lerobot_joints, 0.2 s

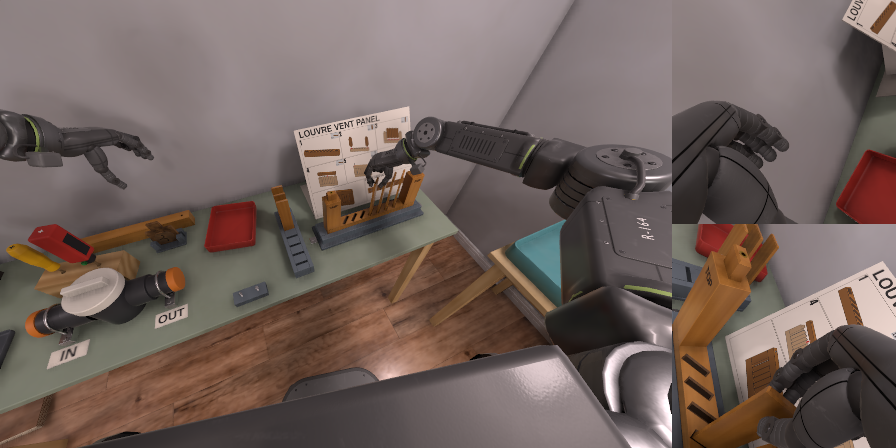R joints 88 50 -101 79 117 -45 -42, 602 -219 983, 2 4 -100, 54 84 5, 14, tips 13 26 104, 20 52 106, 5 52 105, -8 34 53, -18 33 47. L joints 62 68 -42 101 82 -66 2, 563 327 1141, 16 -8 -98, -89 42 -18, 66, tips 12 0 104, 18 -78 106, 3 -79 105, -11 -79 102, -23 -80 90. Torso joints 769. Base. Head -10 52. Camera 128 -13 1432, 60 -11 -79, -18 -98 0
{"right_j1.pos": 88.4, "right_j2.pos": 49.8, "right_j3.pos": -100.9, "right_j4.pos": 78.7, "right_j5.pos": 117.3, "right_j6.pos": -44.7, "right_j7.pos": -41.8, "right_grip.pos": 17, "right_thumb_x.pos": 12.9, "right_thumb_y.pos": 25.9, "right_thumb_z.pos": 104.3, "right_index_x.pos": 19.9, "right_index_y.pos": 52.4, "right_index_z.pos": 105.7, "right_middle_x.pos": 5.1, "right_middle_y.pos": 52.0, "right_middle_z.pos": 105.0, "right_ring_x.pos": -8.1, "right_ring_y.pos": 33.7, "right_ring_z.pos": 52.9, "right_little_x.pos": -18.2, "right_little_y.pos": 33.1, "right_little_z.pos": 47.4, "left_j1.pos": 62.4, "left_j2.pos": 68.1, "left_j3.pos": -42.0, "left_j4.pos": 100.5, "left_j5.pos": 82.2, "left_j6.pos": -66.1, "left_j7.pos": 1.8, "left_grip.pos": 82, "left_thumb_x.pos": 12.4, "left_thumb_y.pos": 0.0, "left_thumb_z.pos": 104.3, "left_index_x.pos": 17.9, "left_index_y.pos": -78.3, "left_index_z.pos": 105.6, "left_middle_x.pos": 3.1, "left_middle_y.pos": -78.8, "left_middle_z.pos": 105.3, "left_ring_x.pos": -10.5, "left_ring_y.pos": -79.3, "left_ring_z.pos": 102.4, "left_little_x.pos": -23.5, "left_little_y.pos": -79.6, "left_little_z.pos": 90.0, "t1.pos": 769.0, "forward.pos": 0.0, "left.pos": 0.0, "turn_left.pos": 0.0, "pan.pos": -10.1, "tilt.pos": 51.9}

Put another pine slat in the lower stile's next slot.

{"right_j1.pos": 89.1, "right_j2.pos": 50.1, "right_j3.pos": -100.9, "right_j4.pos": 79.3, "right_j5.pos": 117.0, "right_j6.pos": -45.2, "right_j7.pos": -41.1, "right_grip.pos": 18, "right_thumb_x.pos": 13.0, "right_thumb_y.pos": 25.6, "right_thumb_z.pos": 104.3, "right_index_x.pos": 19.9, "right_index_y.pos": 52.5, "right_index_z.pos": 105.8, "right_middle_x.pos": 5.1, "right_middle_y.pos": 52.0, "right_middle_z.pos": 105.0, "right_ring_x.pos": -8.1, "right_ring_y.pos": 33.7, "right_ring_z.pos": 53.8, "right_little_x.pos": -18.2, "right_little_y.pos": 33.1, "right_little_z.pos": 48.4, "left_j1.pos": 62.4, "left_j2.pos": 68.1, "left_j3.pos": -42.0, "left_j4.pos": 100.5, "left_j5.pos": 82.3, "left_j6.pos": -66.1, "left_j7.pos": 1.8, "left_grip.pos": 82, "left_thumb_x.pos": 12.5, "left_thumb_y.pos": 0.8, "left_thumb_z.pos": 104.9, "left_index_x.pos": 17.9, "left_index_y.pos": -78.3, "left_index_z.pos": 105.6, "left_middle_x.pos": 3.6, "left_middle_y.pos": -79.3, "left_middle_z.pos": 105.4, "left_ring_x.pos": -10.1, "left_ring_y.pos": -79.0, "left_ring_z.pos": 102.4, "left_little_x.pos": -23.5, "left_little_y.pos": -79.8, "left_little_z.pos": 89.9, "t1.pos": 769.0, "forward.pos": 0.0, "left.pos": 0.0, "turn_left.pos": 0.0, "pan.pos": -10.1, "tilt.pos": 51.9}
